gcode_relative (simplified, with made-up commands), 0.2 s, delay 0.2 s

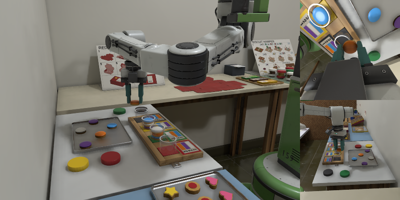R 696 -71 102, 0 0 -100, 96 -28 0, 36. Base. Camera 811 800 372, -19 -94 -30, -98 20 -1

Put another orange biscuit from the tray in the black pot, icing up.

G91 G1 X-4.8 Y0.8 Z-13.6 A-0.2 B0.1 C-1.4 S34.9
